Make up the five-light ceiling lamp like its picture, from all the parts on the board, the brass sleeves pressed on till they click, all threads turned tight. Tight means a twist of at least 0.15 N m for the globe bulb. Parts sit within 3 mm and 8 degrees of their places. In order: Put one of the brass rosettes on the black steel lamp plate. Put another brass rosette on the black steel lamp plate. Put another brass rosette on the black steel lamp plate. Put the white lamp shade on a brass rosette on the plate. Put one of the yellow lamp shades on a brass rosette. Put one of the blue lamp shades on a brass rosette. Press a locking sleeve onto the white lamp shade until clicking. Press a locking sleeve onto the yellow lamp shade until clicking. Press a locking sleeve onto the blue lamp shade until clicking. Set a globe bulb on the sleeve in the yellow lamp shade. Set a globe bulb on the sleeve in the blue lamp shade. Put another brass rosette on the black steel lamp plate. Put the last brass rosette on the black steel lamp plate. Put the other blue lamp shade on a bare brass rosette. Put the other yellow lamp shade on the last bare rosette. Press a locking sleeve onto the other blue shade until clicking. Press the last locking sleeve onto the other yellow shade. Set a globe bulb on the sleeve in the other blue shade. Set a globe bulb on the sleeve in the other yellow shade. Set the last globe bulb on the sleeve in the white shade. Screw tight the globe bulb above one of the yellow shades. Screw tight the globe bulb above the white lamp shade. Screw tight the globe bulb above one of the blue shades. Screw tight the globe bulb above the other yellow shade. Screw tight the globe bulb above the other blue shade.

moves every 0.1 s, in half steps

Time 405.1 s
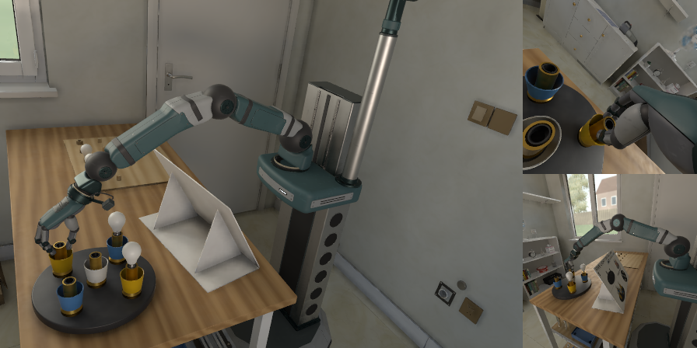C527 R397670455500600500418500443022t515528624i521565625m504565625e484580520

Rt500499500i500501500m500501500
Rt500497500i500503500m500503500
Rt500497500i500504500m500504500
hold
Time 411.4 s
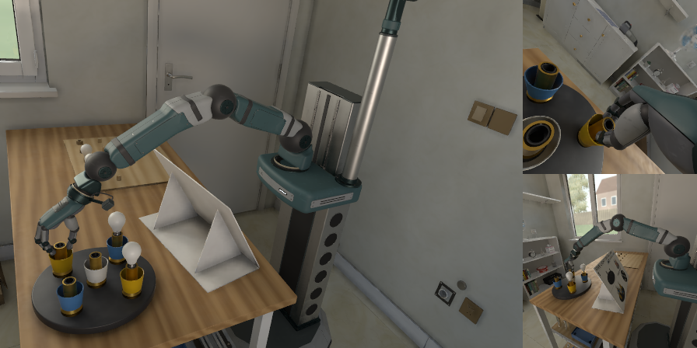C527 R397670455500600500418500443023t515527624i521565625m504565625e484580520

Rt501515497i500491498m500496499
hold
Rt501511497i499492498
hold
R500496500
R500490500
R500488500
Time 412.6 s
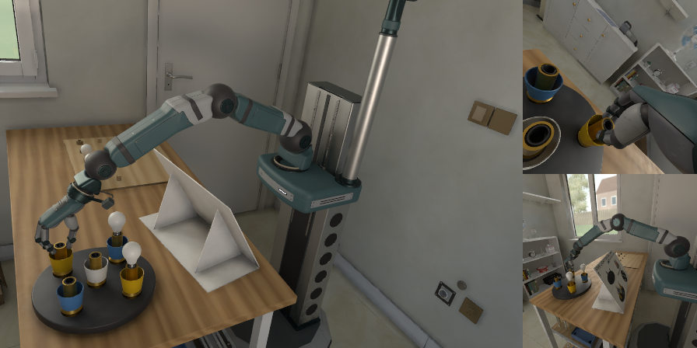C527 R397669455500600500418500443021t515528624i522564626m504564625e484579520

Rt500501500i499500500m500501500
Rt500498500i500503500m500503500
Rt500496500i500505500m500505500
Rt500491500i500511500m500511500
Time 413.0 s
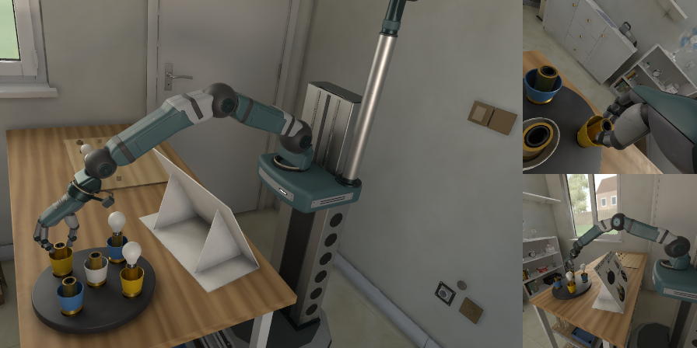C527 R397668455500600500418500443029t515524625i521568626m504568626e484579520

Rt500483500i500517500m500517500
Rt500487500
hold
Rm501502500
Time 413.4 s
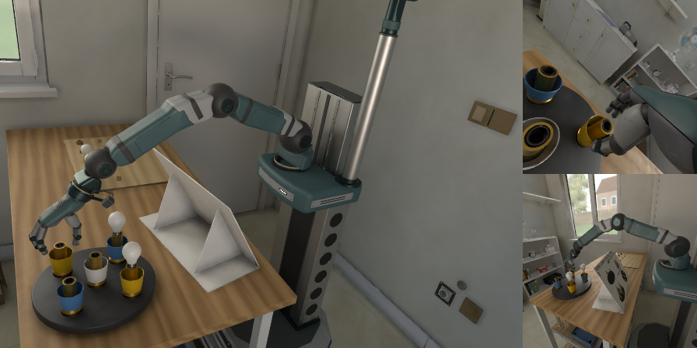C527 R397668455500600500418500443058t515510625i521583626m504584626e484579520

hold
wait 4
R500492500
R500482500
R497470510500502500500
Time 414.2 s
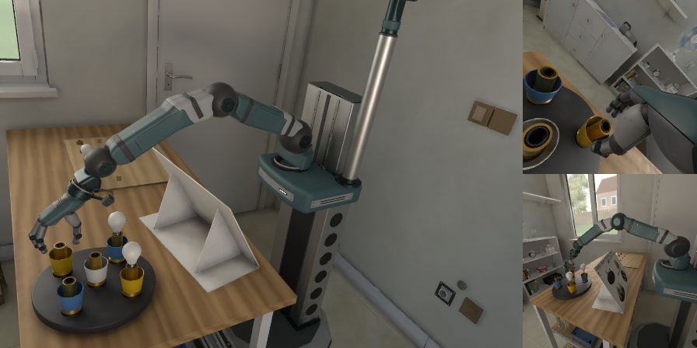C527 R397666455500600500418500443059t515510625i521583626m504583626e485578521

R495462528500504500500
R491470554500508500500
R484488581498512502500
R481504599498514504500
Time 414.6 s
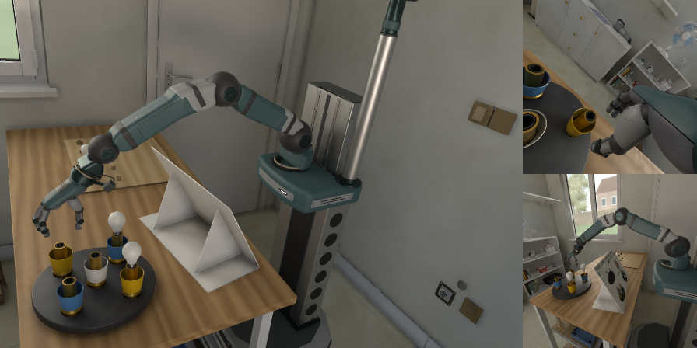C527 R395661466499600499415499448059t515510625i521584626m504583626e486571526

R478510611498516504500
R478512617498518506500
R476512623498520506500
R476510625498520506500
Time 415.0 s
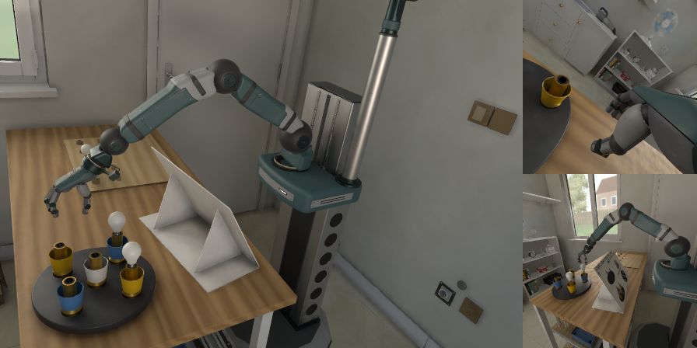C527 R390663490495600497409494460059t515510625i521584626m504583626e485565536

R476508625500520504500
R476508625500520504500
R475506627500520506500
R475504629500522506500
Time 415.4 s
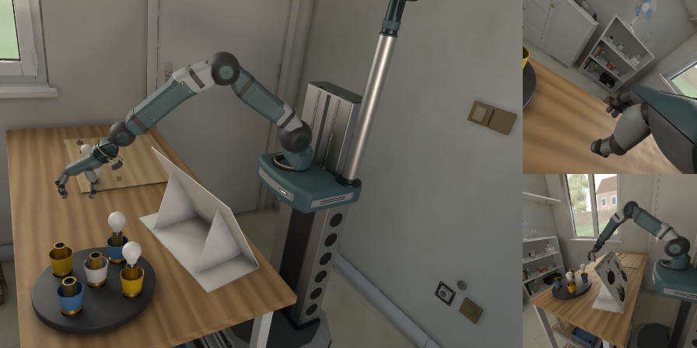C527 R384665516491600497404490474059t515510625i521584626m504583626e483562547

R475502627500522506500
R475502627500522506500
R475502627500520506500
R475500627500520506500
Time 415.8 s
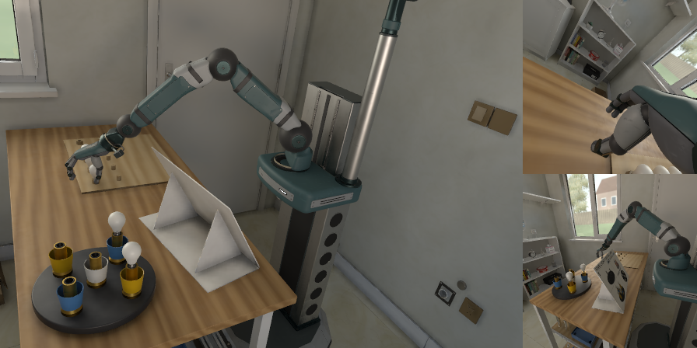C527 R379665542486599498402486490059t515510625i521584626m504583626e482561557

R478500625502520506500
R478498619502518506500
R480496613502518506500
R483498603500516506500
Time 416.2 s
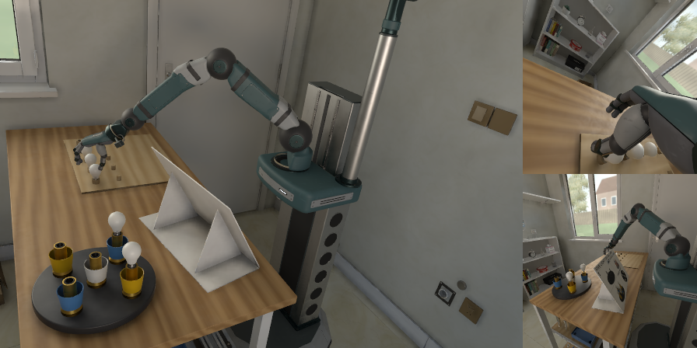C527 R373665567482598500402482504059t515510625i521584626m504583626e480563567

R485500593500514504500
R488504575502512502500
R491508550
R497508526500504502500
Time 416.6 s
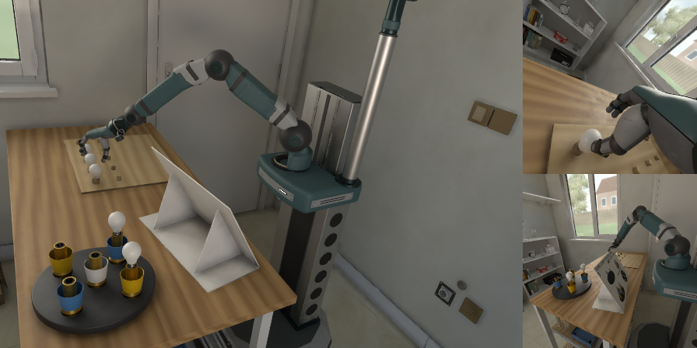C527 R370666582480598502403480512059t515510625i521584626m504583626e478566573

hold
hold
hold
R500512502
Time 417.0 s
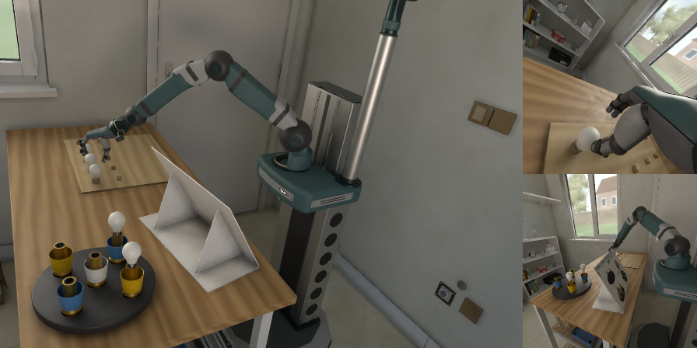C527 R370666584479598502403479513059t515510625i521584626m504583626e478566574

R502528502502498500500
R502546502
R502556500
R500548500
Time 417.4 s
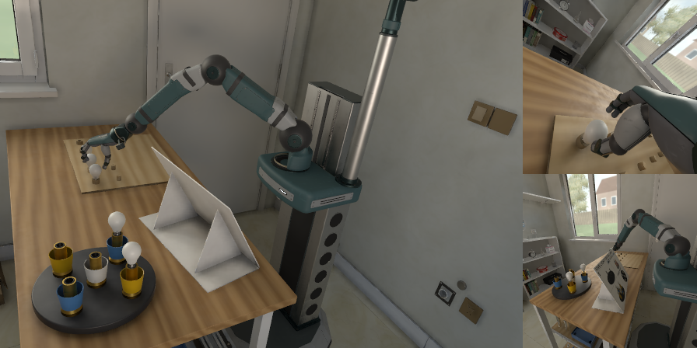C527 R371675584480598503403479512059t515510625i521584626m504583626e475571574

R500534500
R502516500
R502506500
hold
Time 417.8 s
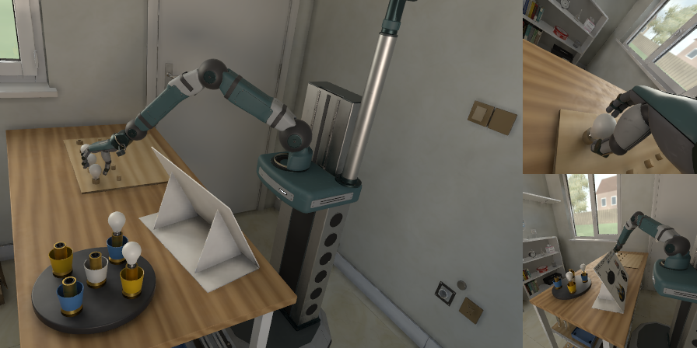C527 R371680584479598503403479512059t515510625i521584626m504583626e474574574

hold
Rt500505500i500495500m500495500
hold
Rt500505500m500495500
Rt500504500i500495500m500494500
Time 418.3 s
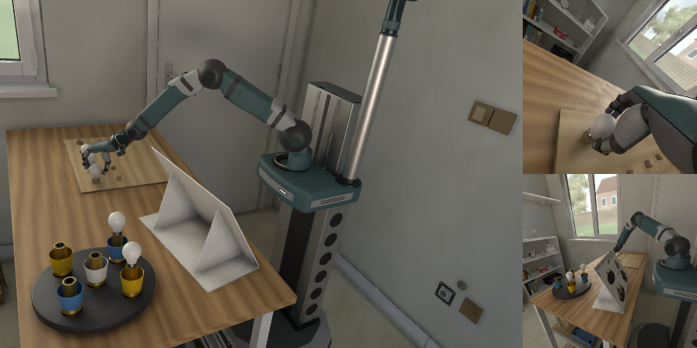C527 R371680584479598503403479512050t515514625i521579626m504579626e474574574

Rt500504500i500495500m500494500
Rt500504500i500494500m500494500
Rt500504500i500494500m500494500
Rt500504500i500494500m500494500
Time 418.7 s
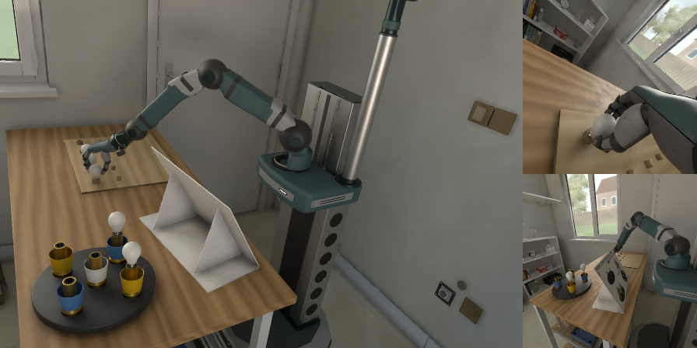C527 R371680584479598503403479512040t515518625i521573626m504572626e474574574

Rt500501499i500498499m500499499
Rt500507499i500496499m500499499
Rt501512498i499494499m500498499
Rt501515497i499491498m500496498
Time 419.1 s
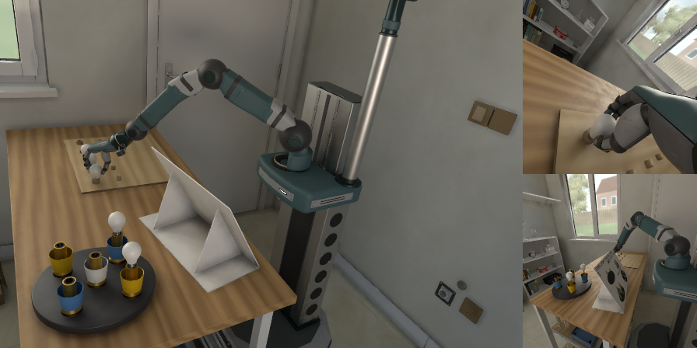C527 R371680584479598503403479512038t515519624i521572626m504571625e474574574

R500498500m500495499
R500486500t501514498i500489498m500494499
R500472496i500490498
R503456480500498500500
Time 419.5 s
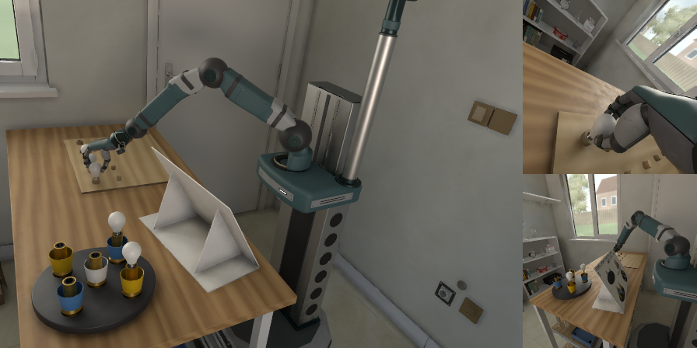C527 R371677584479598503403479512036t515519624i522571626m504570626e475572574

R508446458500494500500
R514452429500488500500
R521466405500484498500
R526476391500482498500
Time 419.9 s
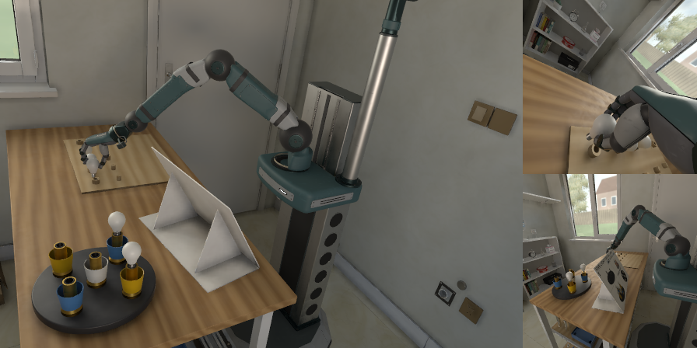C527 R374667570479598502402479504036t515519625i522571626m504570626e479564568

R530478381500482500500
R534480376500480500500
R537482374500478498500
R539482374500478498500
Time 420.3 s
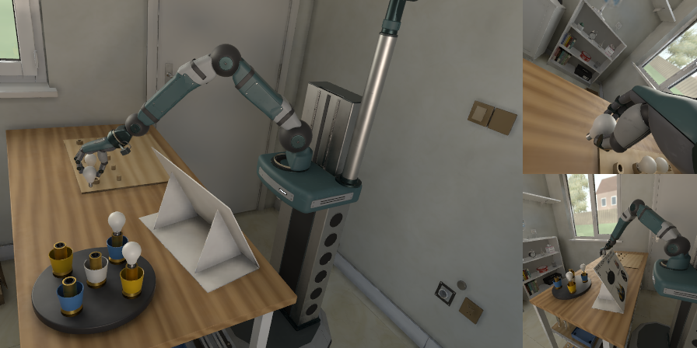C527 R381663545479598499403479490036t515519625i522571626m504570626e484558558

R541482372498478500500
R541482372498478500500
R541482372498478500500
R541482372500478498500
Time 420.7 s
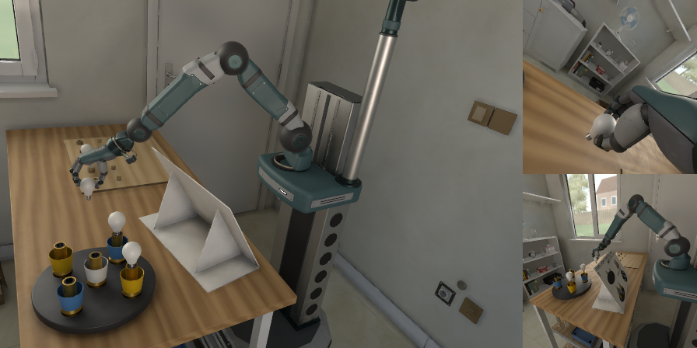C527 R390659518480598495406479474036t515519625i522571626m504570626e489554549

R541480372500478498500
R541480372500478500500
R541480372498478500500
R539478374498478500500
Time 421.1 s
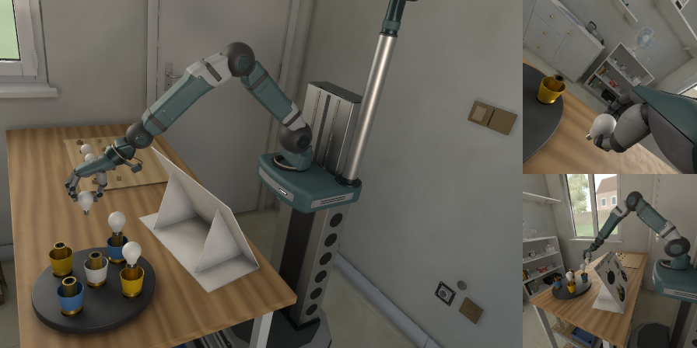C527 R398655492481598492411480459036t515519625i522571626m504570626e494553540

R539478372500478500500
R539478372500478500500
R539478372498480500500
R537476374498480500500
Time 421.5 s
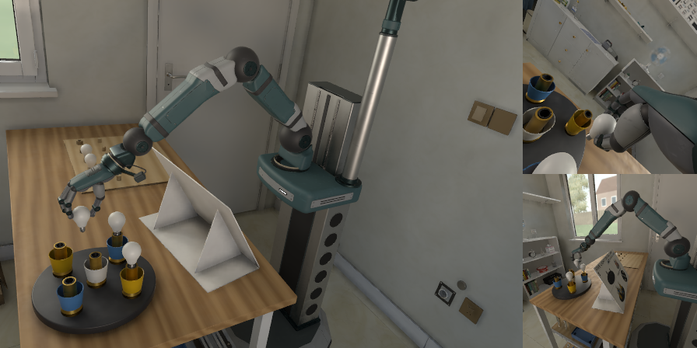C527 R406650466483598489419480445036t515519625i522571626m504570626e497555530

R534476376500480500500
R530478379500482500500
R526480387498484500500
R523486397498486500500
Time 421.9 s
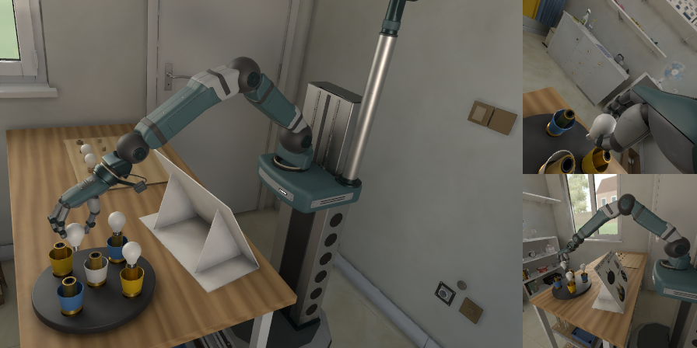C527 R413646440485598487427480435036t515519625i522571626m504570626e499560521

R519492411498488500500
R511500436
R506508462498496500500
R503506484
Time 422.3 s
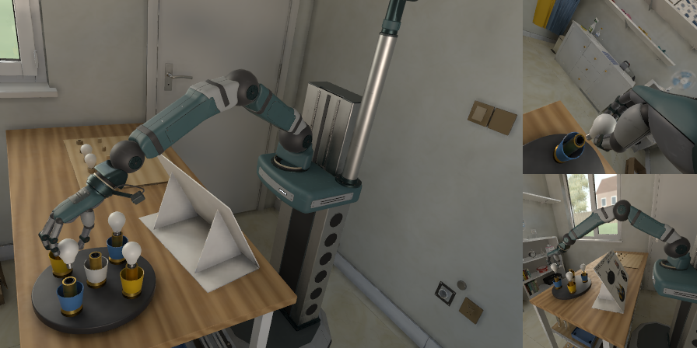C527 R416646426486598486431480431036t515519625i522571626m504570626e498567514

hold
hold
R500500500
R500502500
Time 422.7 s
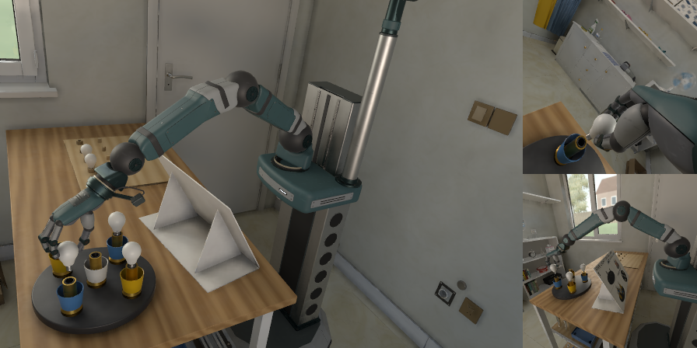C527 R416646426486598486431480431036t515519625i522571626m504570626e498567514

R498510500
R494518500500500502500
R494528500
R496534500
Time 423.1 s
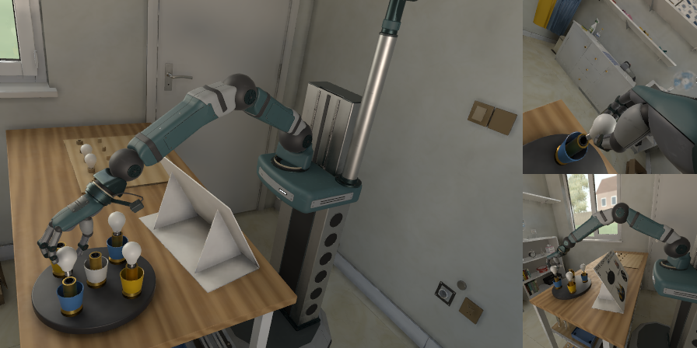C527 R415651425485598486431479430036t515519625i522571626m504570626e497569513

R498532500
R500526500
R500522500
R500516500
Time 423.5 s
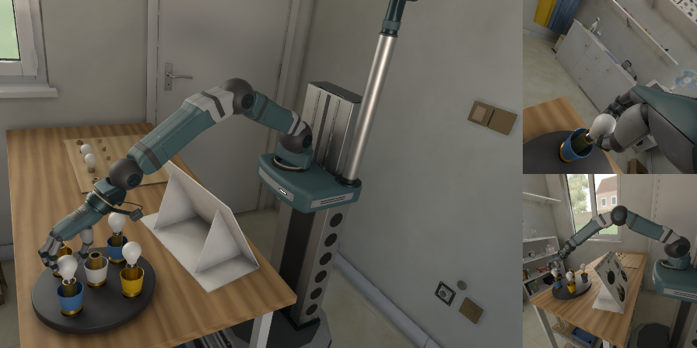C527 R415656425485598485431479430036t515518625i522570625m504569625e496572512

R500510500
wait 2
Rt500508499i499496499m500498499
Rt500499500i500499500m500499500
Rt500498500i500502500m500502500
Rt500496500i500504500m500504500
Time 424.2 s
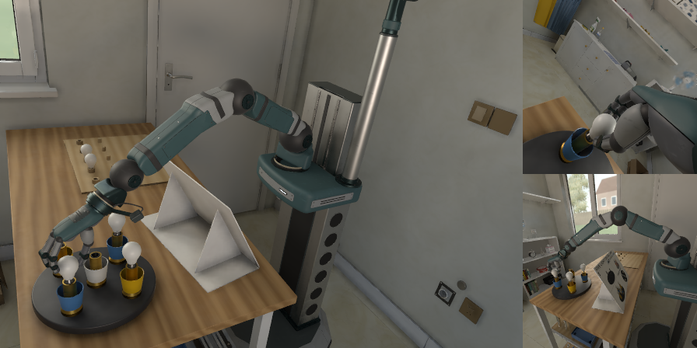C527 R415656425485598485431479431039t515517625i522571625m504570625e496572512

Rt500491500i500512500m500514500
Ri500513500m500514500
Rt500496500i500508500m500509500
hold
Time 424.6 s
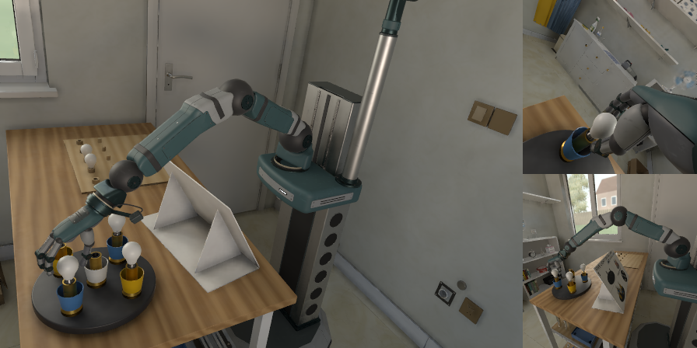C527 R415657425485598485431479431060t515509625i522584626m504583626e496573512

hold
Rt500501500i499499500
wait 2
R500494500
R500482500
R500464506
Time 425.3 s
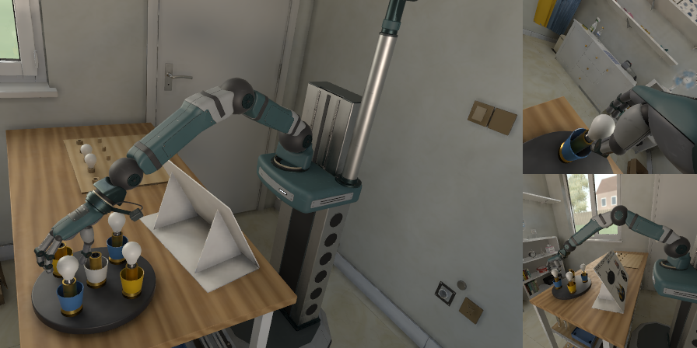C527 R415654425485598485431479431058t515510625i521583626m504584626e496572512

R497450514500502500500
R488456535500506500500
R478484569500510500500
R471506595500514500500
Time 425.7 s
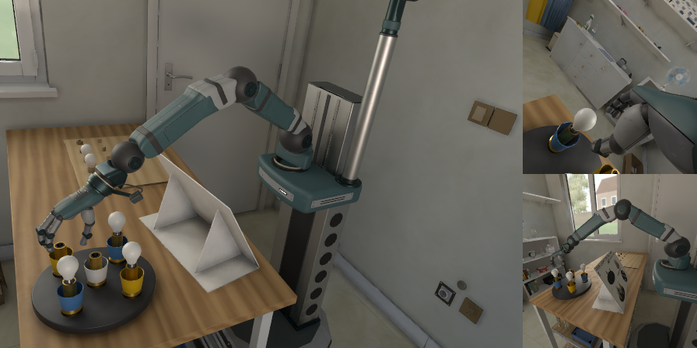C527 R411648436484598486428479434058t515510625i521583626m504584626e497565517

R468514609500516500500
R466516612500518500500
R464518618500518500500
R462518624502520498500
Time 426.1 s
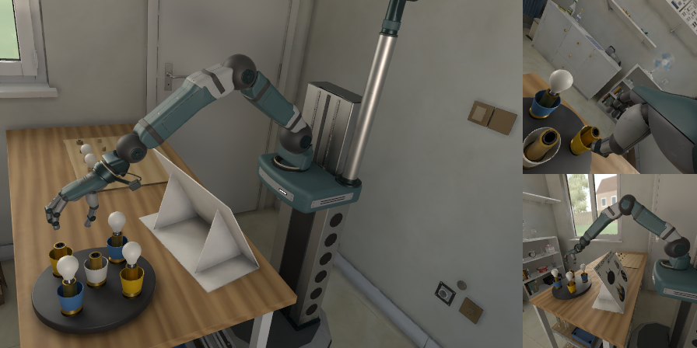C527 R404652460482598488420478445058t515510625i521583626m504584626e495559527

R462518624502520498500
R460516624502520500500
R459518626502520500500
R461516626500522500500
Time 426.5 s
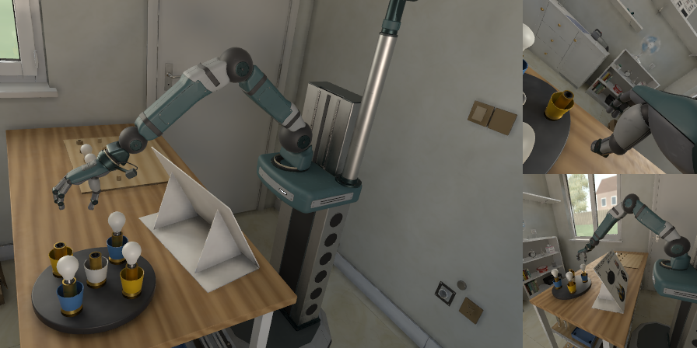C527 R396655486481598491412479457058t515510625i521583626m504584626e492556536

R461514626500522500500
R459512628502522500500
R459512628502522500500
R461512626500522500500
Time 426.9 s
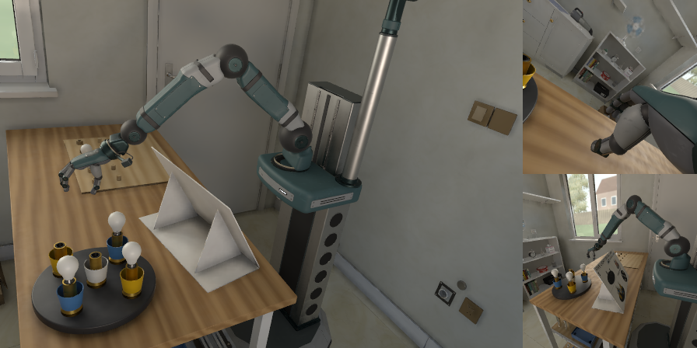C527 R388658509480598494407479470058t515510625i521583626m504584626e489556546

R461510626500522500500
R461510628502522500500
R461508628502522500500
R461508628500522500500
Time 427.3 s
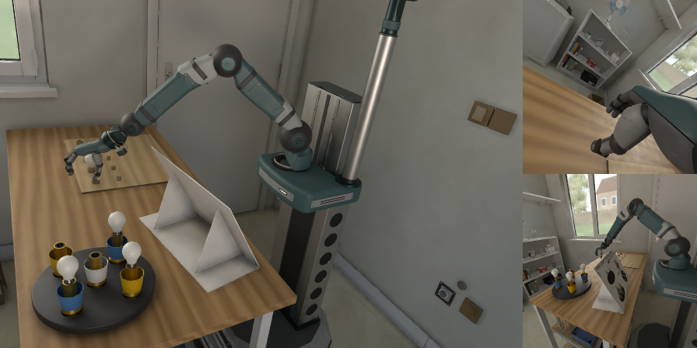C527 R379660539480598497403479488058t515510625i521583626m504584626e485558555

R461508628500522500500
R461508628502520502500
R461508628502520502500
R461506626500520500500
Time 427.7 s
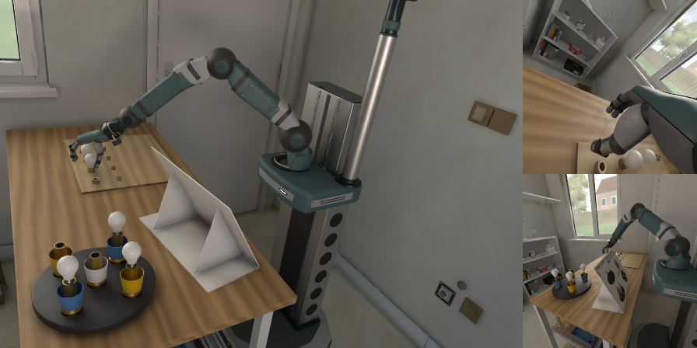C527 R371662562479598500402479501058t515510625i521583626m504584626e480563565

R463506626500520500500
R466506620502518500500
R466506614502516502500
R468506607502514502500
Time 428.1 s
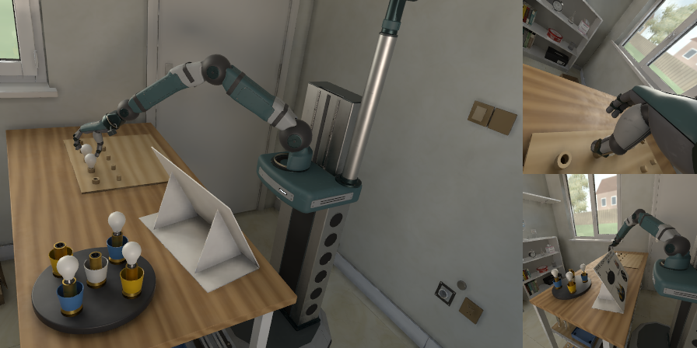C527 R362663590479598503403479515058t515510625i521583626m504584626e476570575

R473508597500514500500
R480510575500510500500
R488512547500506502500
R493510526
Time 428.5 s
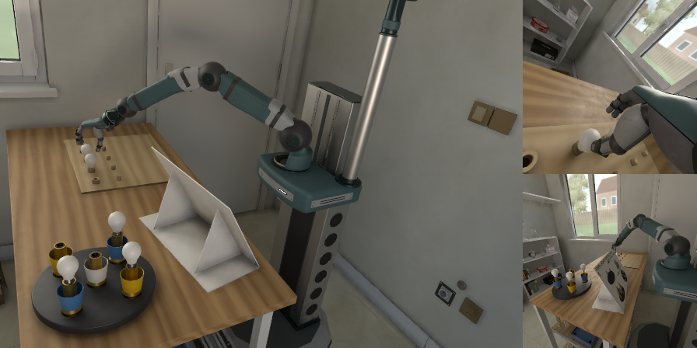C527 R358666603480598504405479522058t515510625i521583626m504584626e473578581

hold
R500500504500500500500
hold
hold
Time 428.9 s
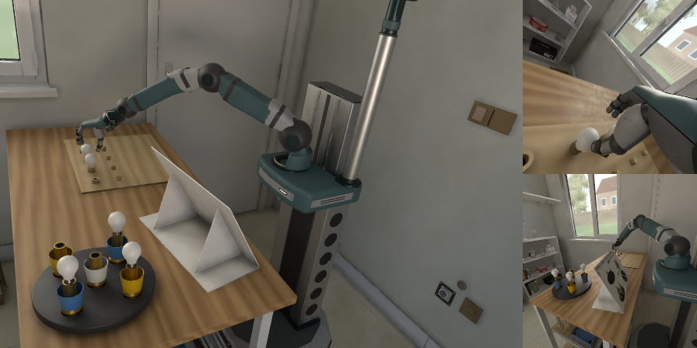C527 R358666604480598505405479522058t515510625i521583626m504584626e473579582

R502514500
R504530500
R502548502
R502558502
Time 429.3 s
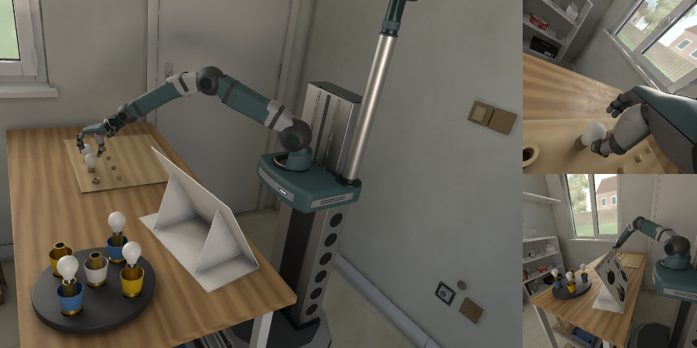C527 R358673604480598505405479522058t515510625i521583626m504584626e472582582

R500550500
R500536500
R500518500
hold
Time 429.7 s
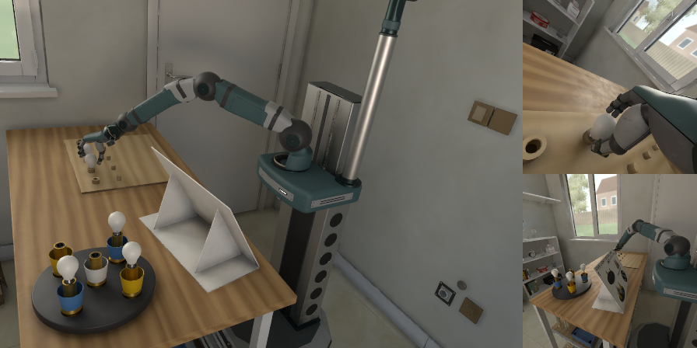C527 R358680604480598505405479522058t515510625i521583626m504584626e470587583

hold
Rt500504500i500495500m500495500
hold
Rt500504500i500495500m500495500
Rt500504500i500495500m500495500
Rt500504500i500495500m500495500
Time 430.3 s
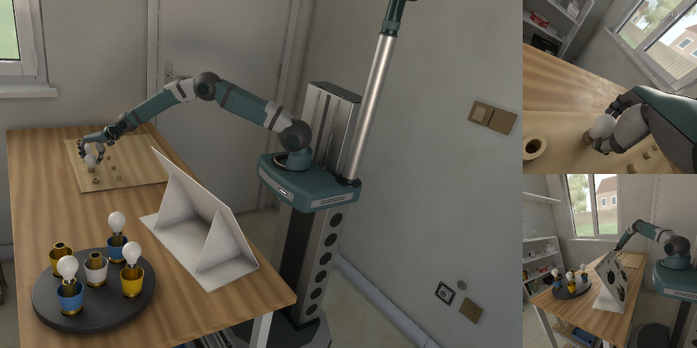C527 R358680604480598505405479522048t515514625i521577626m504578626e470587583

Rt500504500i500495500m500494500
Rt500504500i500494500m500494500
Rt500505500i500494500m500494500
Rt500501500i500499500m500494500
